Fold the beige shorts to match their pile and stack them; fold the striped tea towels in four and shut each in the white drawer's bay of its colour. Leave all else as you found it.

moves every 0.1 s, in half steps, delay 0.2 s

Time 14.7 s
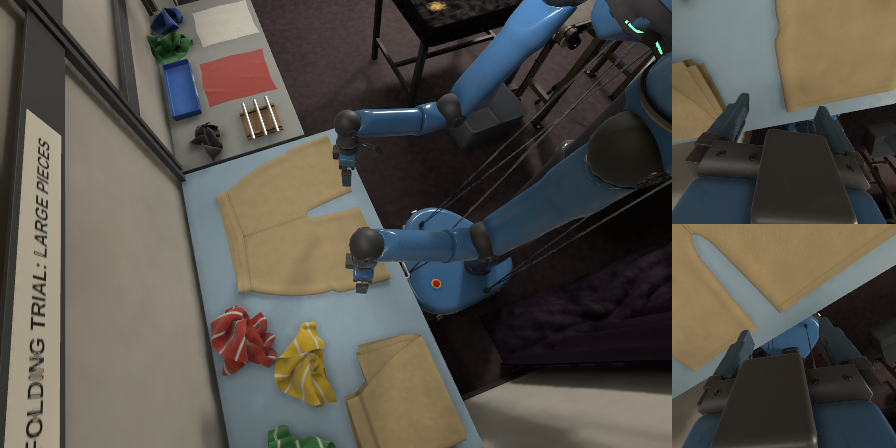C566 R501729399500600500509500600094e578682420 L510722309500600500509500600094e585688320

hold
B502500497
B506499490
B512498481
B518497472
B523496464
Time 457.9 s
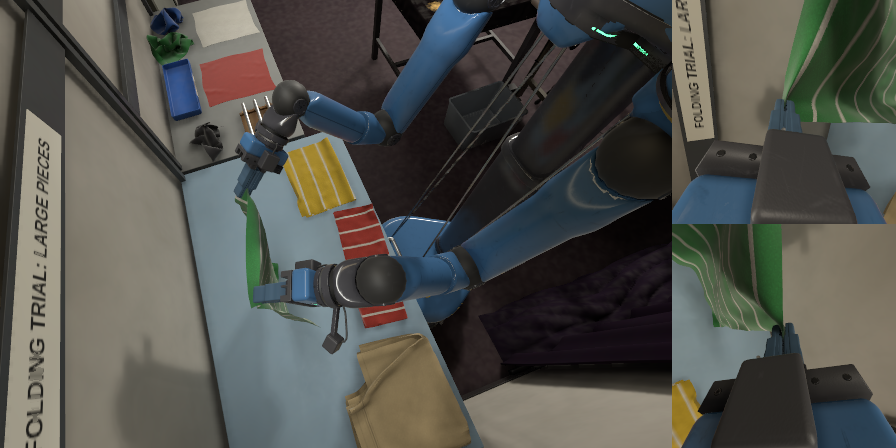C566 R440653337444556439437424488006e527673398 L459643278409542498541591507002e565674300

R483484511505510513500 L487508509507490496500
R485486510505510513500 L489508508505490497500
R487486509504508512500 L490506507505492497500
R489488506503506510500 L492504507505494497500
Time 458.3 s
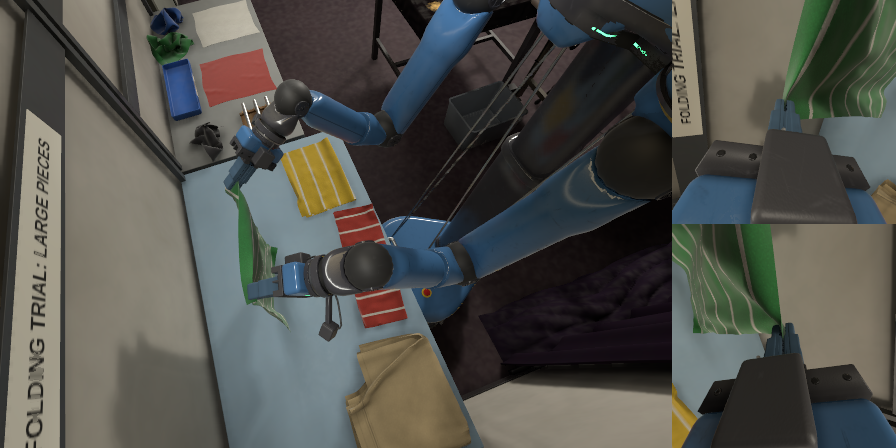C566 R435650339433552447444418489006e528672397 L455645280411545492543589516002e563673302

R491490505502506508500 L494504506504494498500
R493494504501506506500 L496502505504494498500
R495496503 L497500504
R496498502501502502500 L498500501
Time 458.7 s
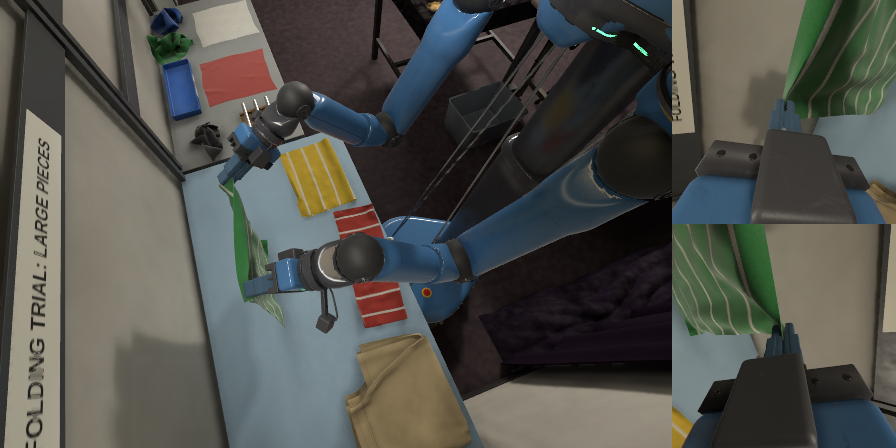C566 R432647341427548452450414490006e528672396 L453646282412547489544587522002e562673303

hold
hold
hold
hold
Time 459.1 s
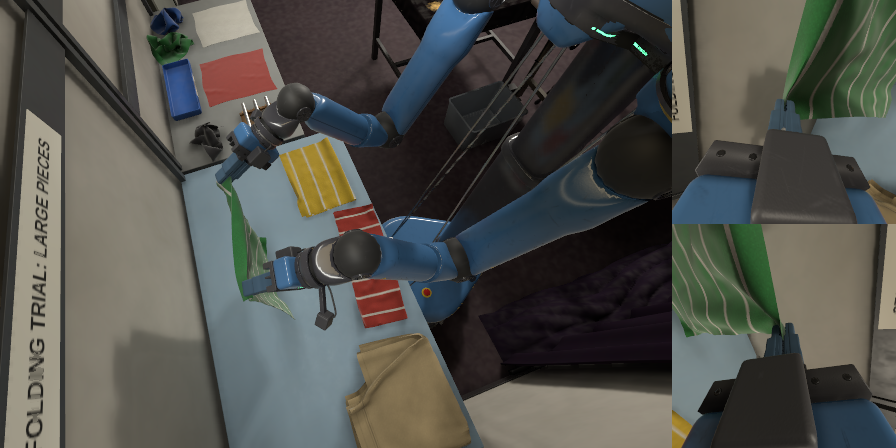C566 R431647341425547454452413490006e528672396 L453646282413547488544587523002e561672303

L501500502
hold
hold
hold
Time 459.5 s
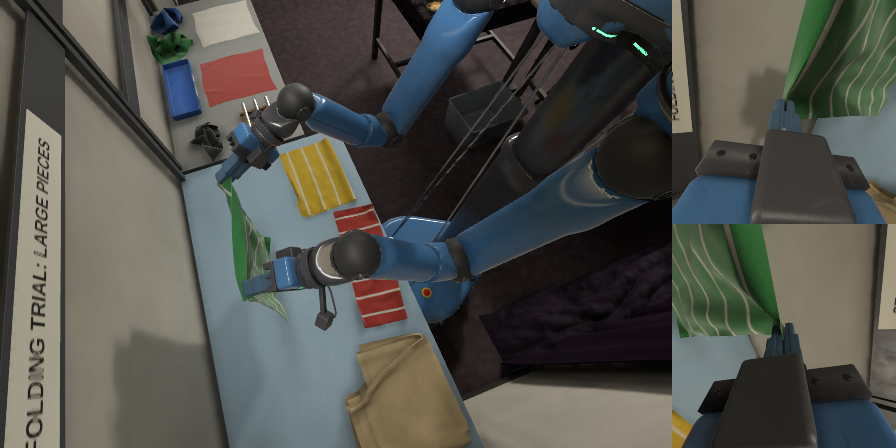C566 R431647341425547454452413490006e528672396 L453647282413547488544587523002e561673303

hold
hold
hold
hold
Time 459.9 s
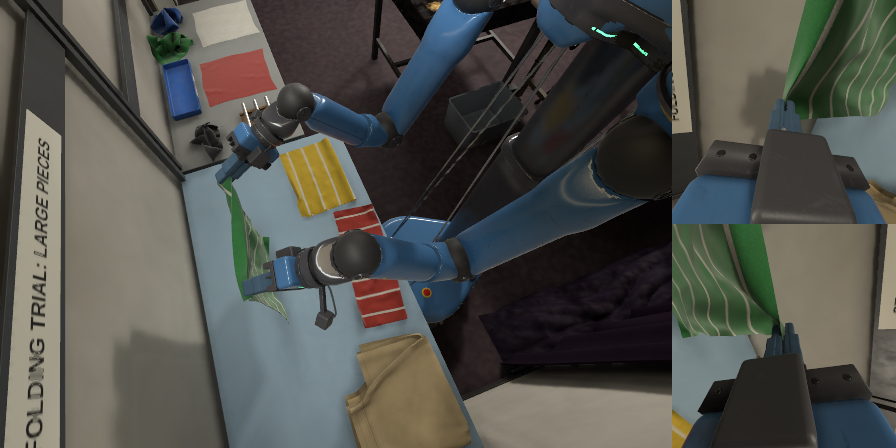C566 R431647341425547454452413490006e528672396 L453647282413547488544587523002e561673303

hold
hold
hold
hold
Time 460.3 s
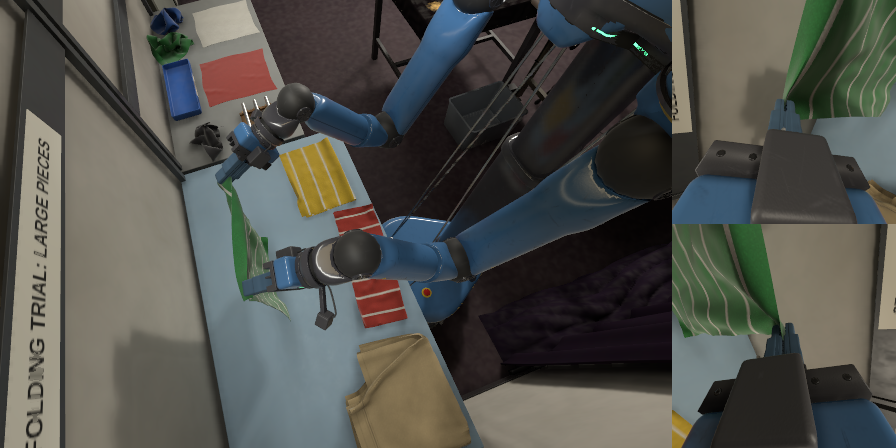C566 R431647341425547454452413490006e528672396 L453647282413547488544587523002e561673303

hold
hold
hold
hold
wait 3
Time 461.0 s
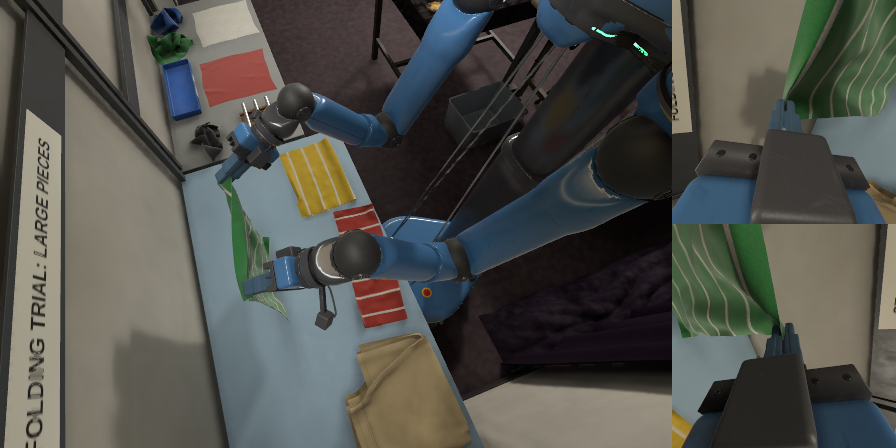C566 R431647341425547454452413490006e528672396 L453647282413547488544587523002e561673303

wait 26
R497498499 L496498497
R492498498 L491498496
R485500494 L485500494
R478502494 L480504493
R472500490 L474504489501498502500
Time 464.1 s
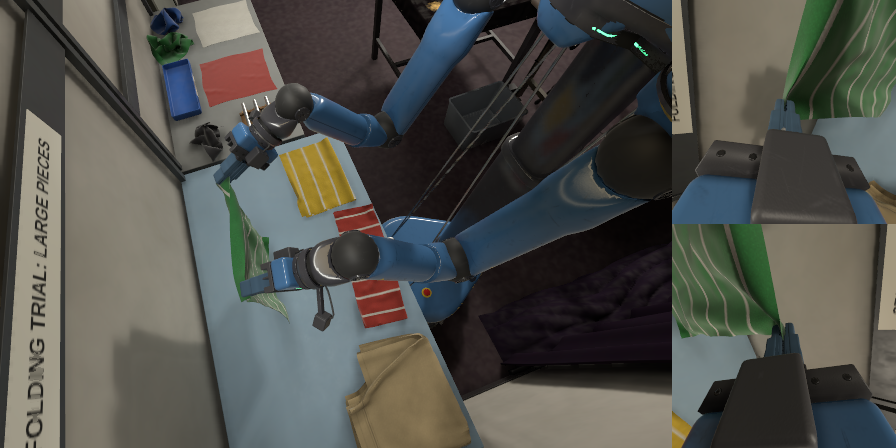C566 R430647341425547454452413490006e527672395 L451646281413547488544587523002e561672303

R467502489 L468506488
R467504489 L467508486
R467504490 L468510488
R470506491 L471514488
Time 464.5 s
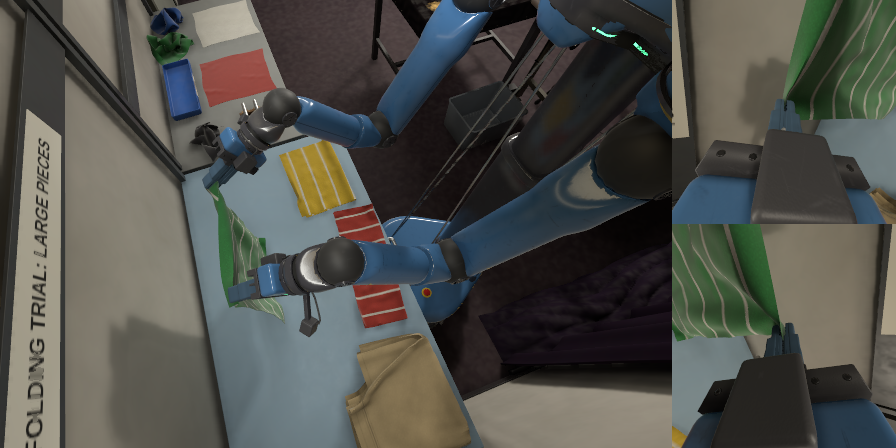C566 R423647338425547454451413490006e524670394 L445648279412547487543587524002e558670302

R475508491 L474516489
R480512493500498500500 L477520492500500500500
R481516494 L483526493
R484526495501500497500 L485532494501500497500
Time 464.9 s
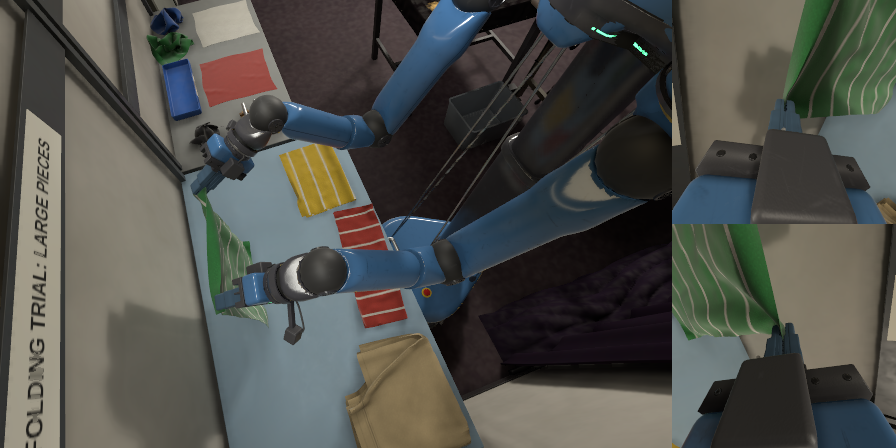C566 R417649336425547453451413490006e520667393 L438651276412547488543587524002e554668301

R486532496503500496500 L486538496500500496500
R492532498503500496500 L492536498500500496500
R500526500503500496500 L500530500502500495500
R512520505503500496500 L511522503
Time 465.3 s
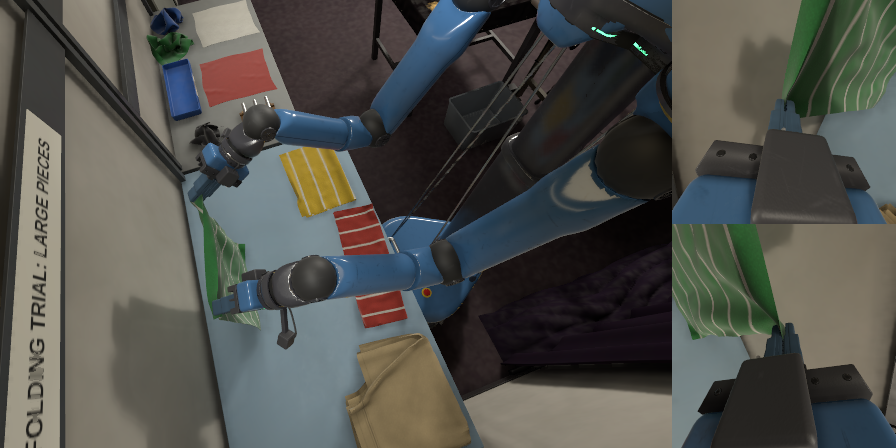C566 R413655335426549454450414489006e519667392 L435659275414549488545586524002e554668301

R523514508503500496500 L523516508500500496500
R533510511 L533512511500500496500
R540510515501500497500 L540508515500500496500
R544510515502500495500 L545510516502500495500
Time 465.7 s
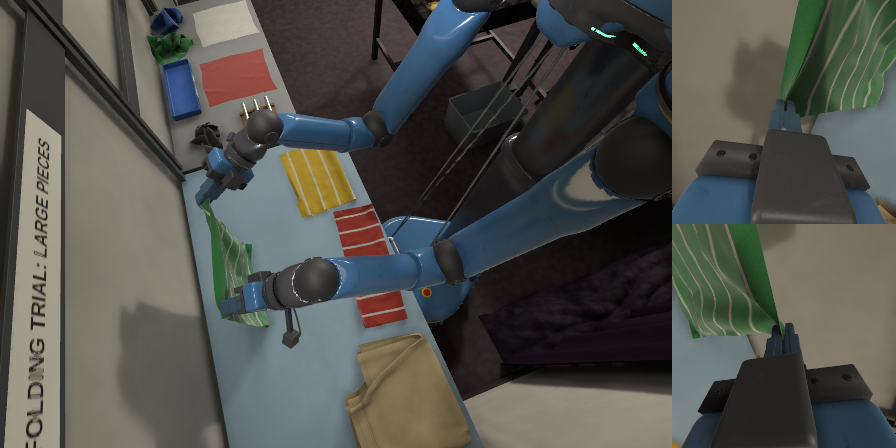C566 R416660336428552455448416487006e521668393 L438664276415552488548584524002e556669301

R547508515503500496500 L547510515
R544510515503500496500 L544510515501500497500
R542512514503500496500 L540512515500500496500
R537514514503500496500 L536514512500498496500
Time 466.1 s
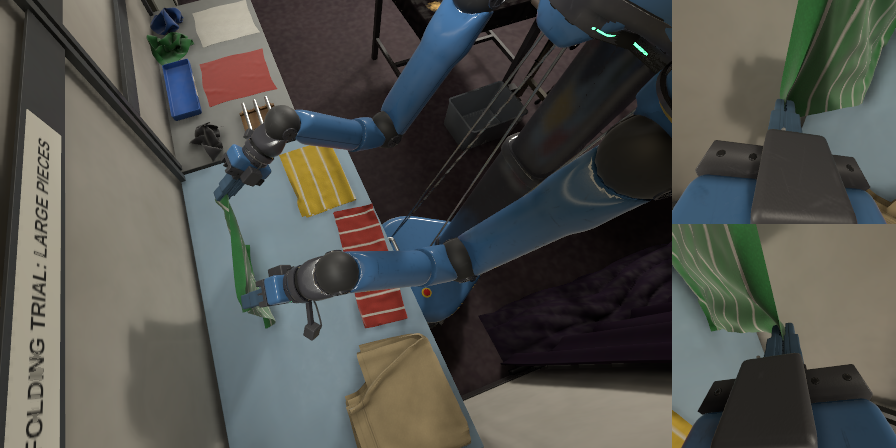C566 R426662340429554455445417486006e527672396 L448666280417554489550583525002e563673303

R534518513503500496500 L533516511500498496500
R533518511504500498500 L533518511499500494500
R533520511505502497500 L533520511499500494500
R532520512504502495500 L533520511
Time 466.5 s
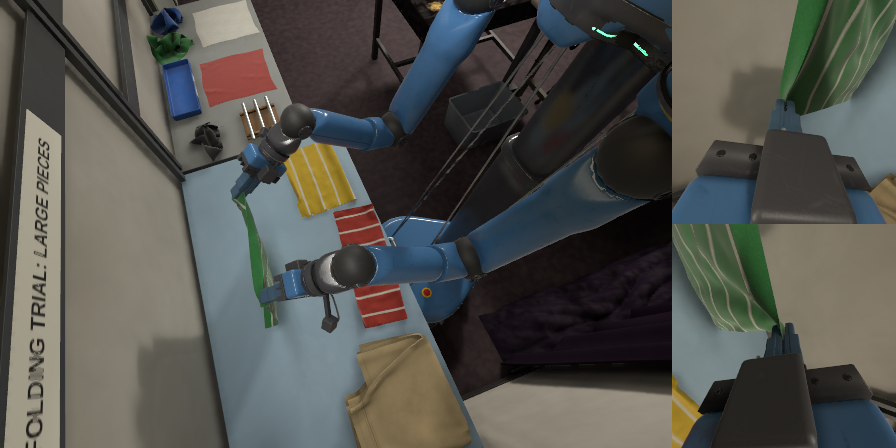C566 R434666343430557457443419485006e534675399 L456670283419557488553581525002e570676306

R531520511 L533520511498498496500
R533520510504500498500 L532522512499498494500
R533520511505500497500 L532520512499500494500
R533518511505502497500 L531518511498500496500
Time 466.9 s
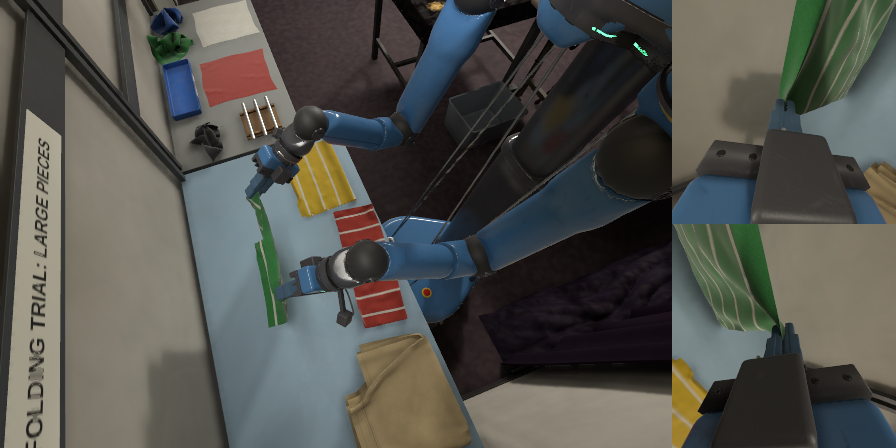C566 R441670345431560459441421483006e540678401 L463674285421560487556579525002e576679308

R532520512504502495500 L533518510498498496500
R533520511503500496500 L533520510500498496500
R533518511504500498500 L531518511499500494500
R531518511504500498500 L529518512499500494500
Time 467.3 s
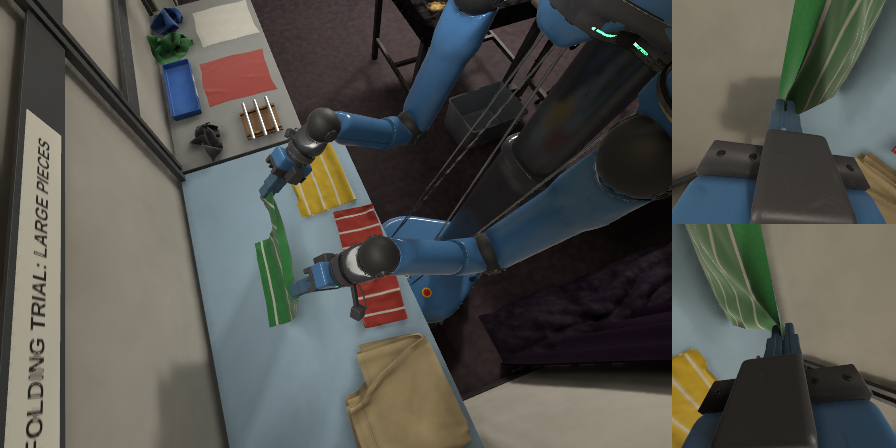C566 R449675348432563462439423481006e546680404 L470679288423562486558578525002e583681310

R531518511503500496500 L529516512500500496500
R528518510503502496500 L527516508500500496500
R525516509503502496500 L524514507
R522512506504500498500 L520512507498498496500
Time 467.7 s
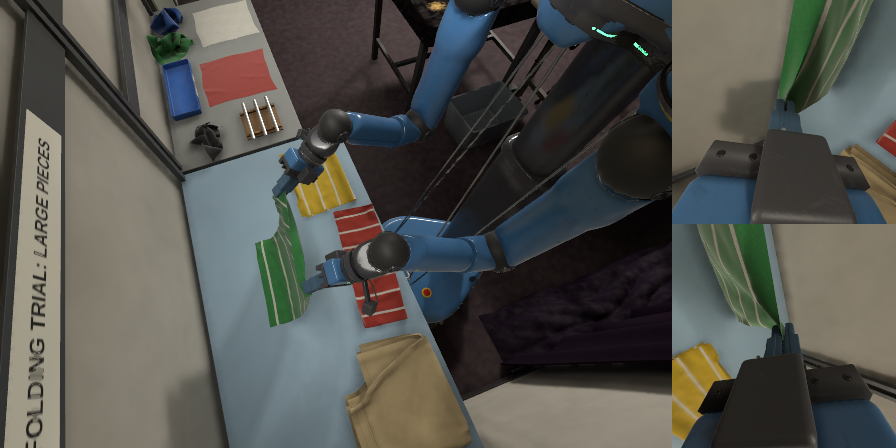C566 R456679350433565463438425479006e553681407 L477683291425565485561575524002e589682311

R517510507 L515510506
R512506505502500499500 L511508503501500497500
R508504502 L505504502
L503500501
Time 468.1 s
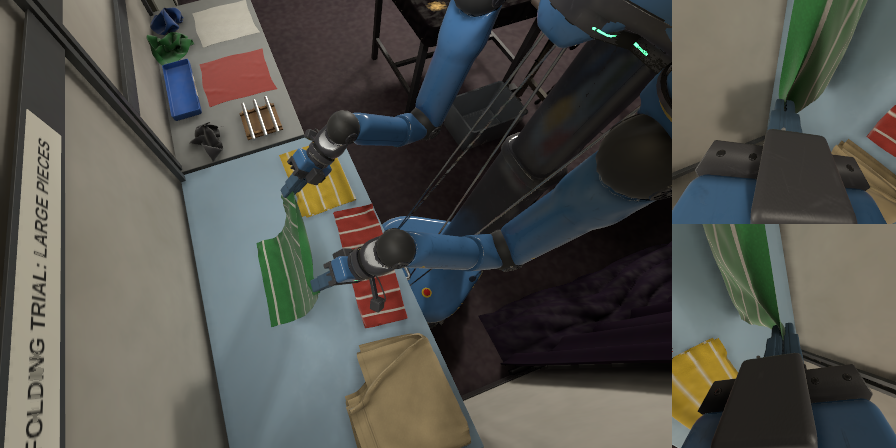C566 R460682352434566465437426478006e557682410 L481685292427566484562574524002e594682312

hold
hold
hold
hold
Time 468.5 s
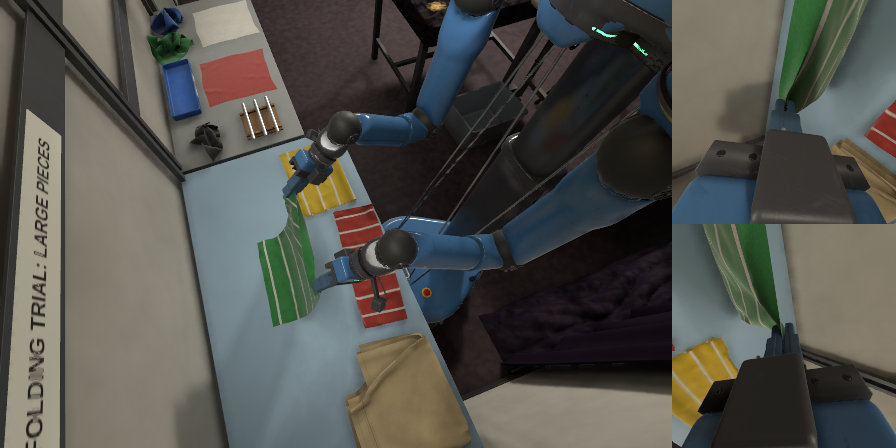C566 R461682352434567465437426478006e558682410 L481685292427567485563574524002e594682312

hold
R500504500 L500506500
R500518500e500518500 L500518500e500518500
R500534500e499536498 L500532500e500536500
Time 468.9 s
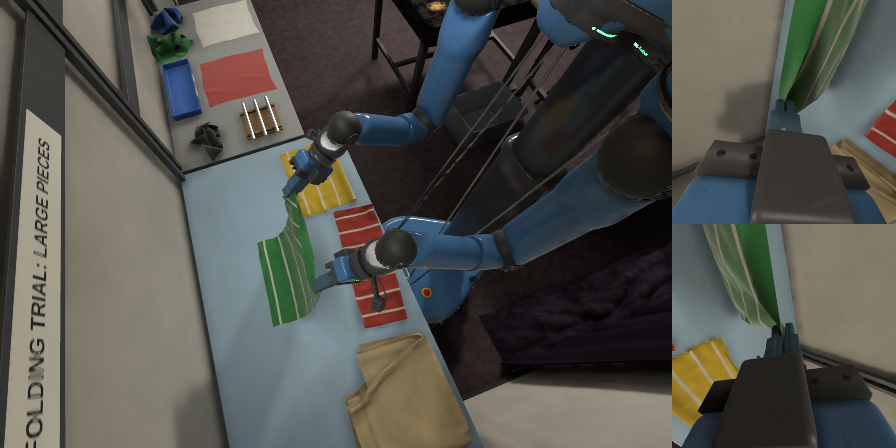C566 R461682352434567465437426478006e558682410 L481686292427567485563574524002e594682312

R500544500e500544500 L500544500e503544501
R500548500e504542503 L500550500e505542502
R500548500e504540503 L500548500e504540500
R500540500e500540500 L500540500e502540499
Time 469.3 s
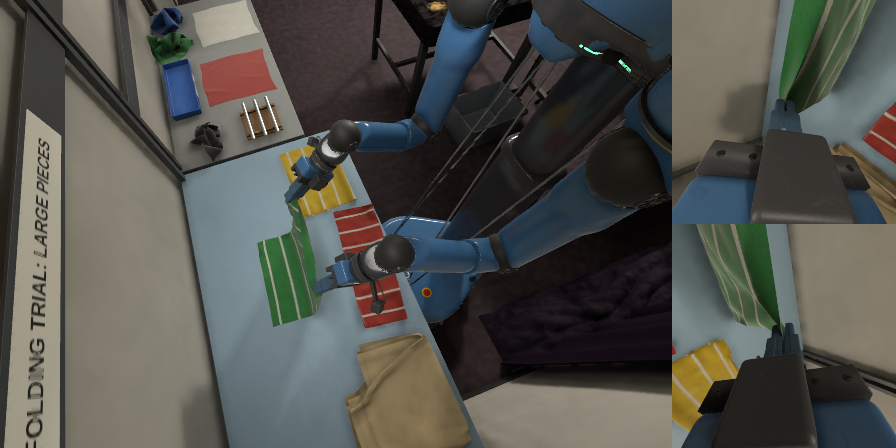C566 R461690352434567465437426478006e558688410 L481694292427567485563574524002e595689312

R501538502e497540499 L503538501e500540500
R501536502e497540499 L501538502e500540500
R500538500e499540498 L500540500e500540500
R500536500e497540499 L499536498e498540501
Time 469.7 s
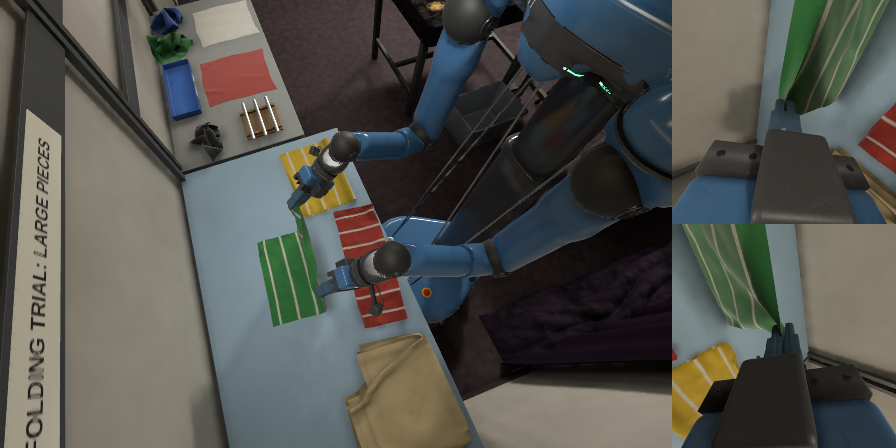C566 R461700352434567465437426478006e559698411 L481704292427567485563574524002e595698312

R500526500e494540497 L500526500e495540498
R500512500e494524497 L500512500e496524500
hold
hold
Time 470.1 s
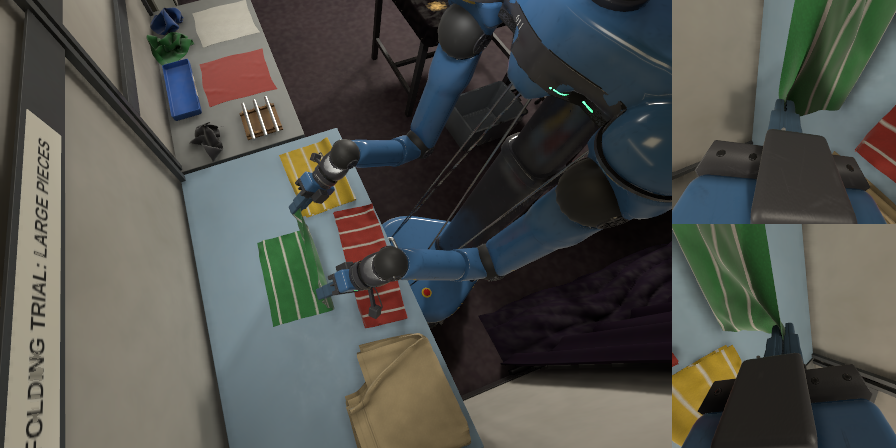C566 R461707352434567465437426478006e558706410 L481711292427567485563574524002e595707312

hold
hold
hold
hold
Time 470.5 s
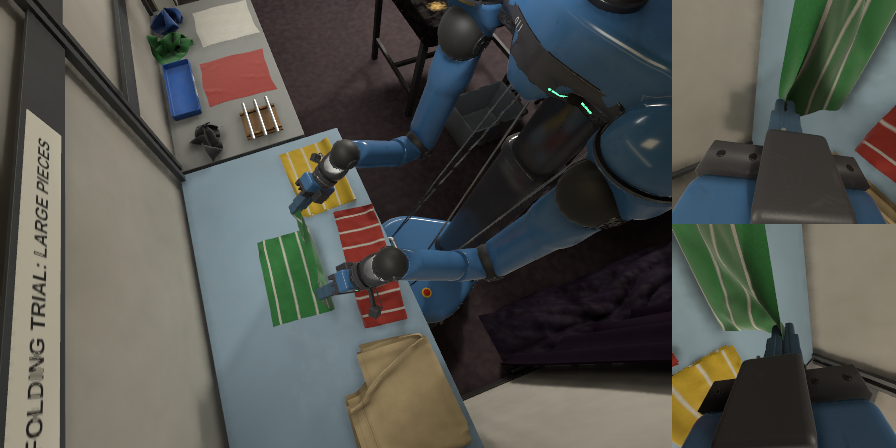C566 R461707352434567465437426478006e558707410 L481710292427567485563574524002e594707312

R505500502501500497500 L505500502499500498500
R511500503503500496500 L512498505500500496500
R516498505503502494500 L520498507501498493500
R523498508505502493500 L527500508501498490500
R528498510506502490500 L533500510501498488500
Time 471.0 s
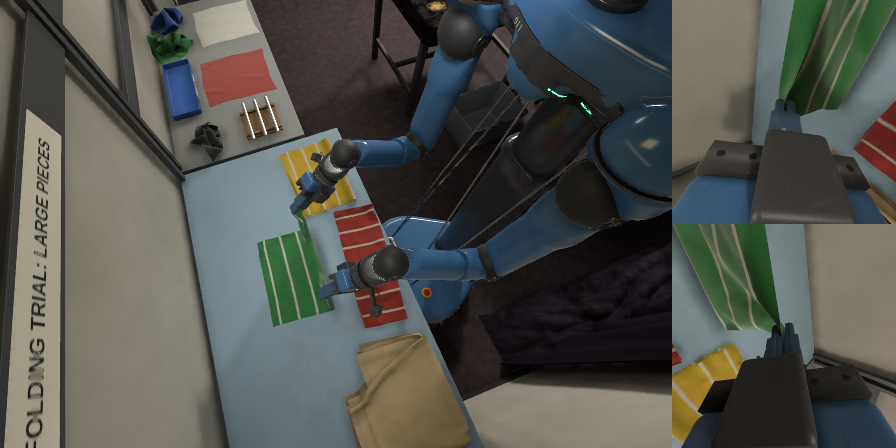C566 R462707353435568466436427477006e558707410 L482710293428568485564573524002e595707312

R531500511506502490500 L536500512501498488500
R531500511508502489500 L537500514501498488500
R533498510508502489500 L536498512501498486500
R533498510506502490500 L536498512501500486500
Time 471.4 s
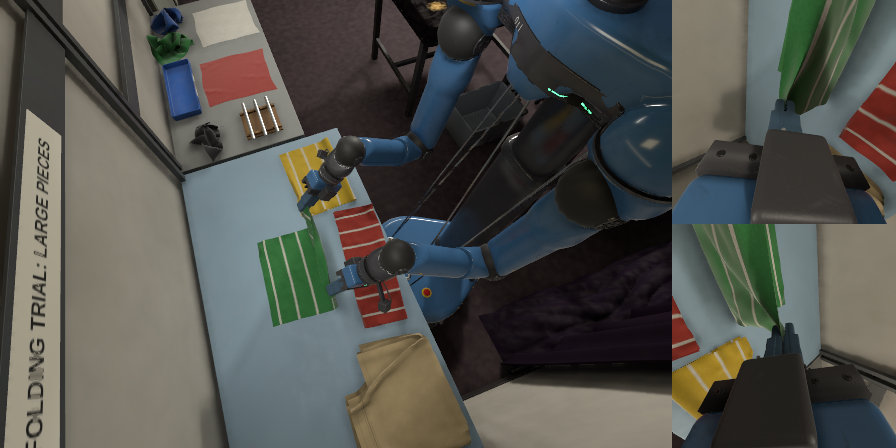C566 R467707355439573470430432476006e558707410 L489710295434573484569568526002e597707313

R533500511506500490500 L536500512501500488500
R533500511506500490500 L536500512501500488500
R533500511506500490500 L536500512502500487500
R533500511505500488500 L536500512502498487500
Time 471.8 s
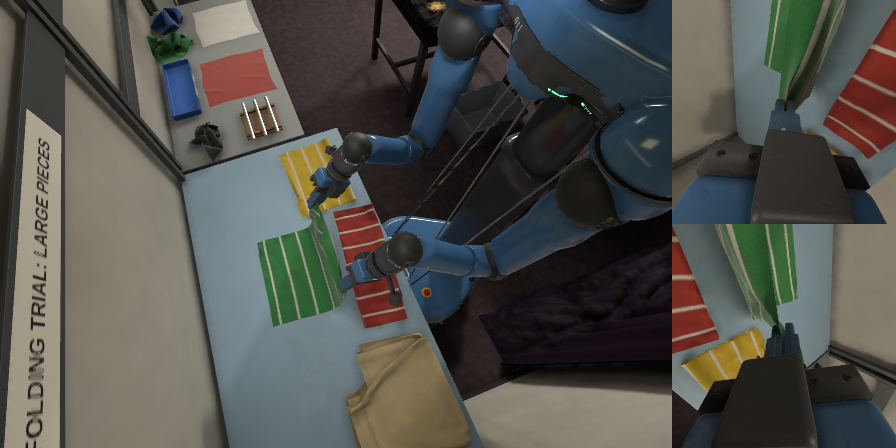C566 R475707357445579474425439473006e559707410 L497710298441579484575561527002e598708313

R533500511505500488500 L536500512501498490500
R533500511506500490500 L534500513501500490500
R531500511505500493500 L533500511503500489500
R528500510505500493500 L530502509501500490500
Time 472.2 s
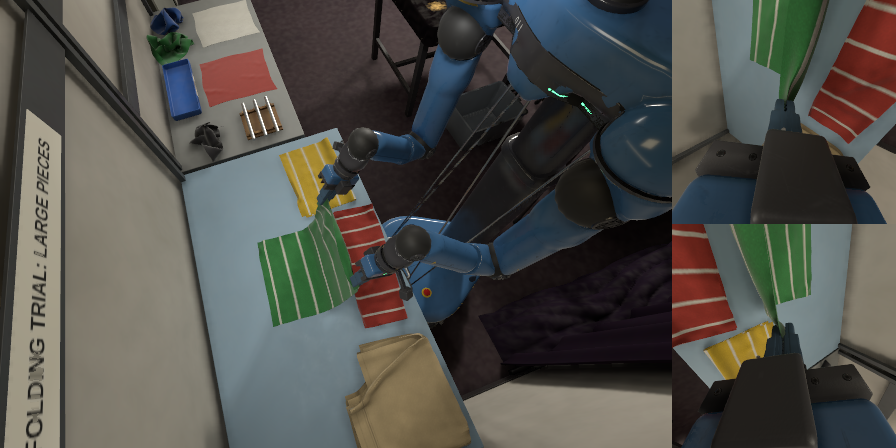C566 R482707360451584478421447471006e560707411 L505710301448584485579554528002e600708313

R523500508503500494500 L523500508501500493500
R515500506502500495500 L515500508502500495500
R509500504 L509500504
L504500500
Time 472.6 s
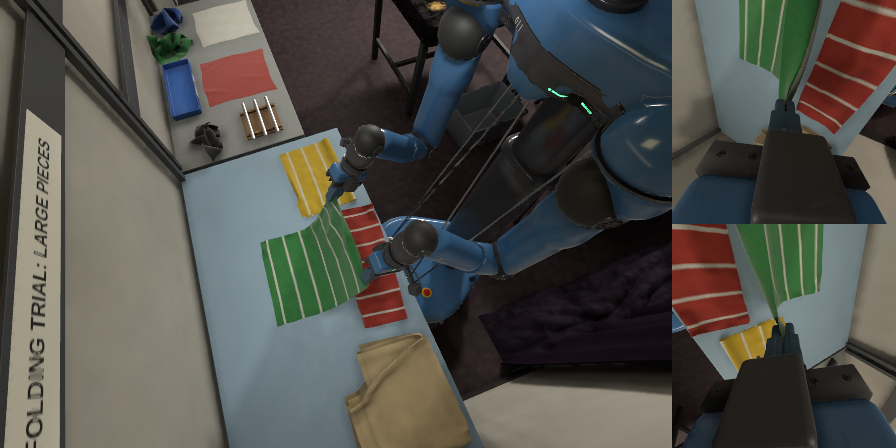C566 R488706362456588481418452469006e561707412 L512710303454588486583548529002e602708314

R502500499502500499500
hold
hold
hold
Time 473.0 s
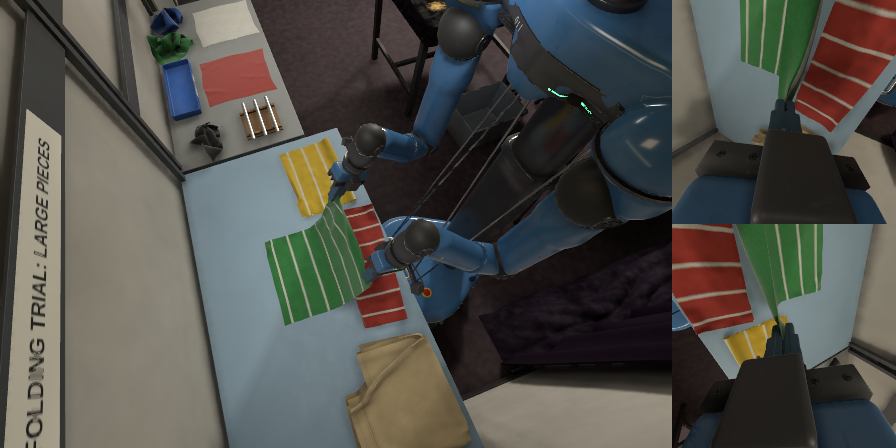C566 R490707363457588481417453468006e561707412 L513710303455588486583547529002e602708314

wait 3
R498500501 L497500499
R496500500 L493502499501500497500
R490502499501502497500 L485504497500502496500
R485506497 L479506495500502496500
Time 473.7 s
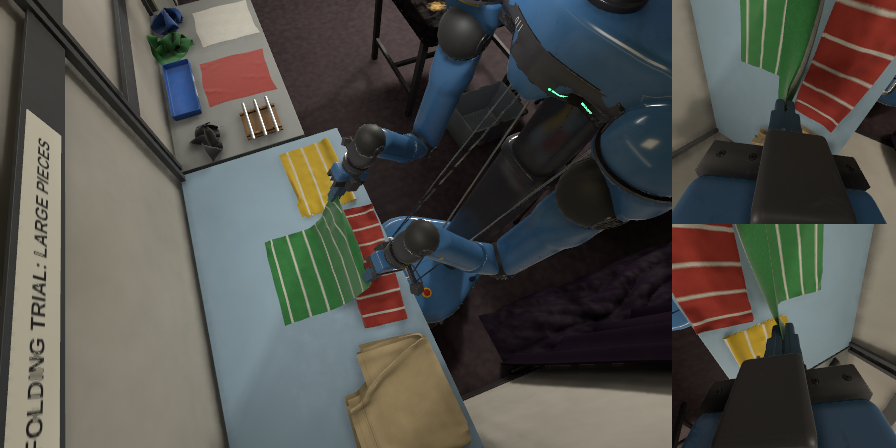C566 R489707363457588482417453468006e561707411 L513710303455588486583547529002e602708314

R478508496503502496500 L473508492502500495500
R475508495503502496500 L468510492502500495500
R472510495503502496500 L466510491501502493500
R468510492503502496500 L465512490501502493500
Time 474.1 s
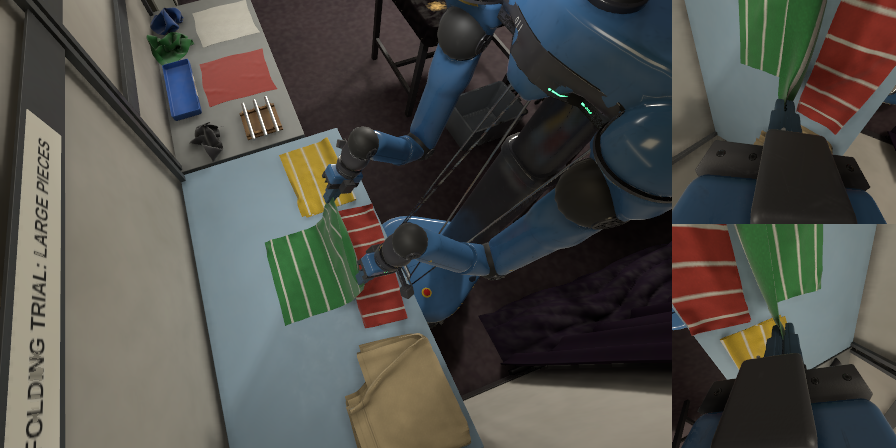C566 R485708362459590484416456469006e558707409 L507712302458590487585543529002e596707313

R467510490503502494500 L462512489501500493500
R466510491503502494500 L462512489501500493500
R464512492502502492500 L462512489501500490500
R463512490504502491500 L465512490503500489500
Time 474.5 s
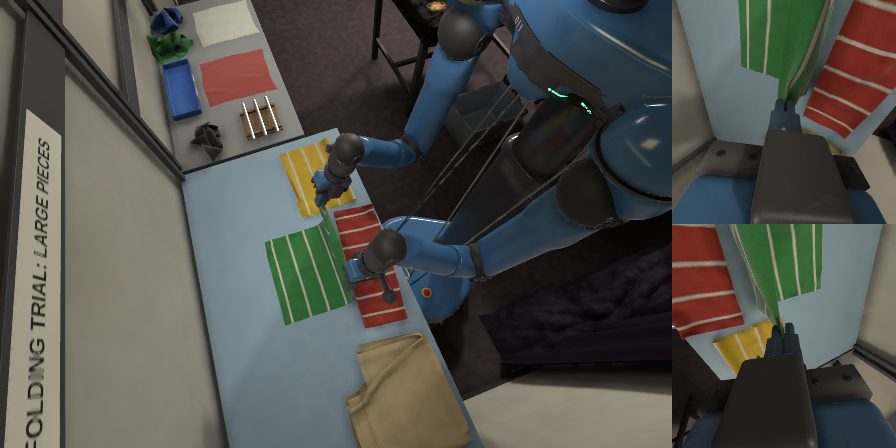C566 R477711360463592487413461469006e550706404 L498715299464593488588538528002e585706312

R462512489504502491500 L465510490503500489500
R461512487503502489500 L467510489503500489500
R461514487503502489500 L467512489504498491500
R464514488501502490500 L467514489502498492500
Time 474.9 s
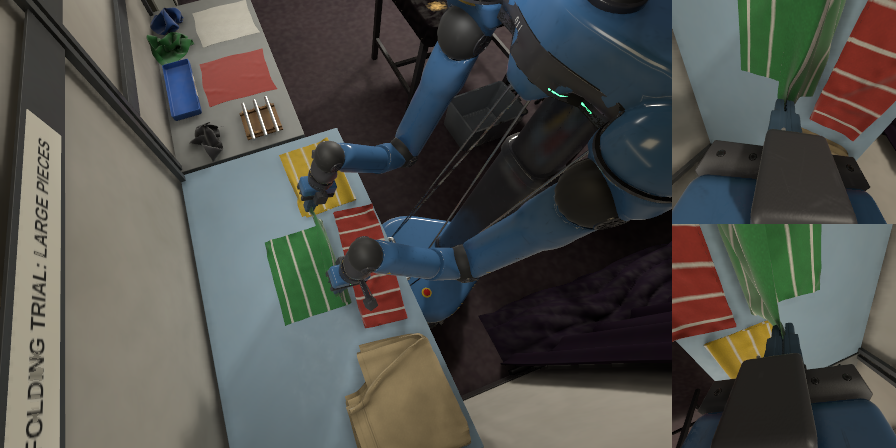C566 R470714357469595490411467469006e544704401 L491717297471595490591530529002e577704311

R465516490501502490500 L467516490502500492500
R467518490504500491500 L470516491502500492500
R467522490504500491500 L470518491502500492500
R467524490502500492500 L470520491502500492500
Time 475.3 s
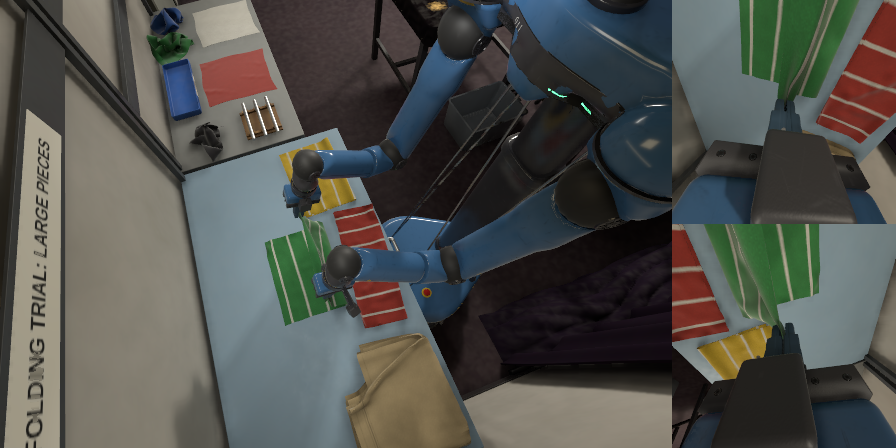C566 R462717355477597492408476470006e535700396 L484721294478597493592523531002e568701309

R469526489502500492500 L472524490502500492500
R470528491502500492500 L472526490502500492500
R470530491502500492500 L475526491502500492500
R472530490502500492500 L476526493502500492500
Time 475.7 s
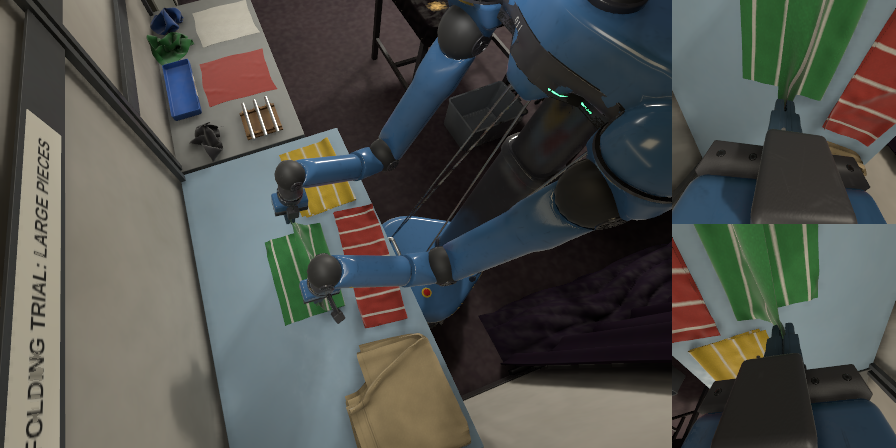C566 R455723352484599495406483469006e528697393 L477726292485599495594516531002e561697307

R473528492502500492500 L476526493502500492500
R473530492501500490500 L476526493502500492500
R475532491501500490500 L477526492502500492500
R476532493502500492500 L478528494502500492500
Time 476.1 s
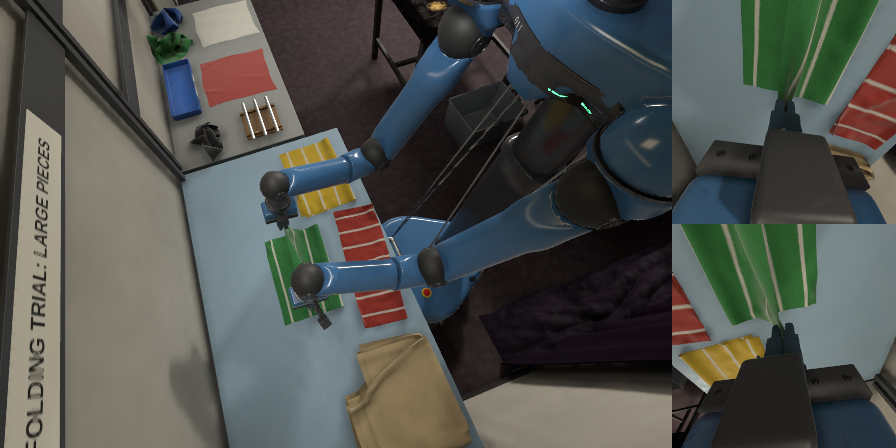C566 R448730350491600497405490469006e522693390 L471732290492600497595509531002e554693305

R476532493502500492500 L478528494502500492500
R477532492502500492500 L480528493502500492500
R480532493502500492500 L483530493502500492500
R481532494502500492500 L484530495502500492500
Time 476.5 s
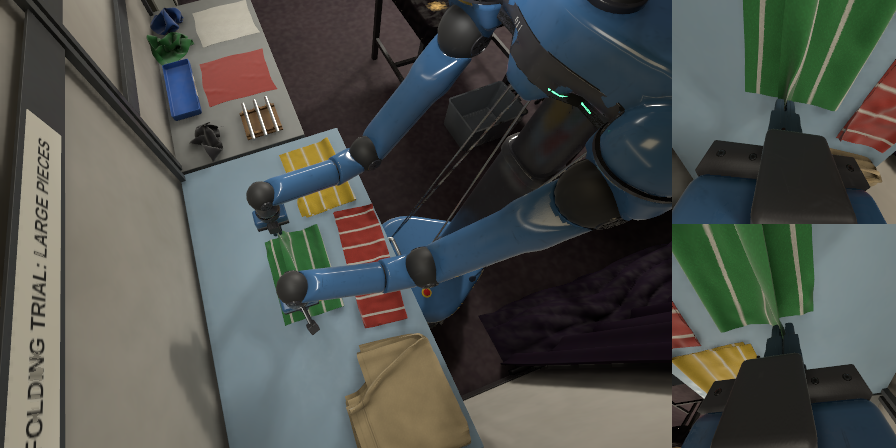C566 R442738348498600499405498469006e514687387 L466739289499600499595502531002e547688304

R484530495503500494500 L486528496503500494500
R486528496502500495500 L489526497502500495500
R489526497502500495500 L491524496502500495500
R492522498 L492520498503500496500
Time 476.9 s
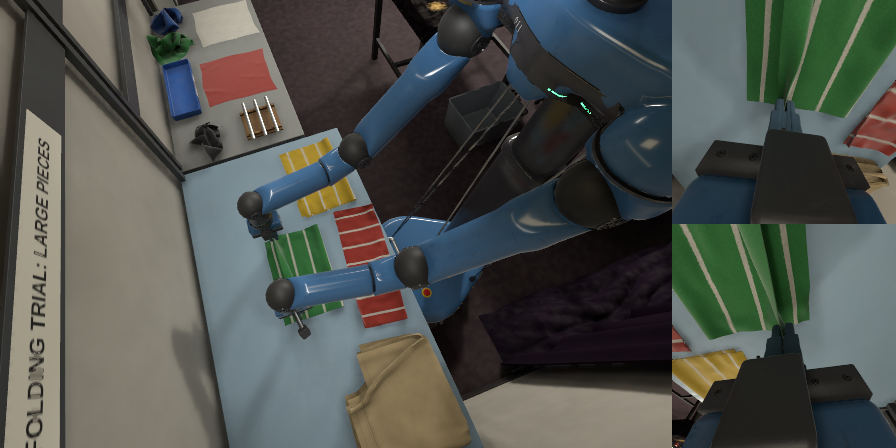C566 R438745347504600502405505469006e507679384 L463746288505600501595495531002e539682302

R495518498501500497500 L495516498501500497500
R496516500501500497500 L496514500501500497500
R496508500 L497510499
R500504500
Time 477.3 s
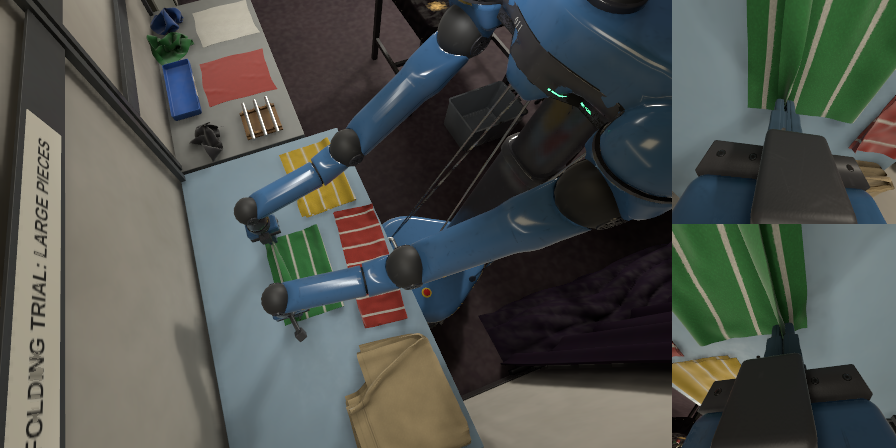C566 R437750346508600502405508469006e501672381 L461750287508600502595492531002e534676300

R500502500 L500502500
hold
hold
hold
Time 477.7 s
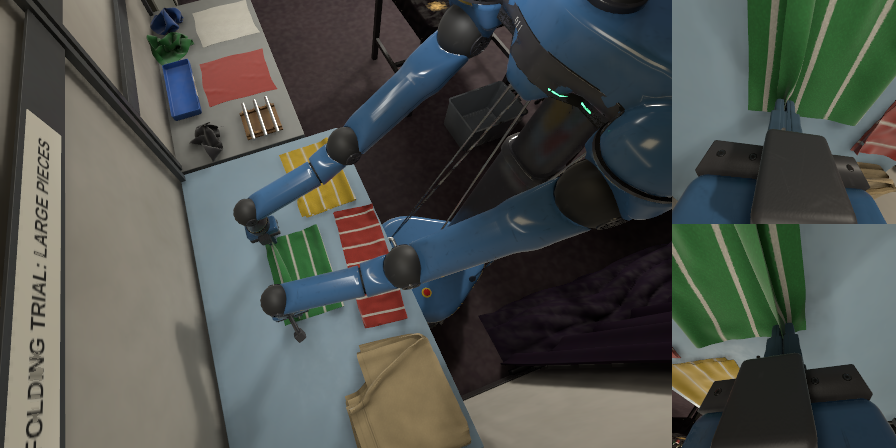C566 R436751346508600502405508469006e499669380 L461752287508600503595491531002e533674300

hold
hold
R502500499
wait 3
R497500499 L497500499
R497502499499500503500 L495502498499500503500
R495502498498500505500 L494502497498500505500
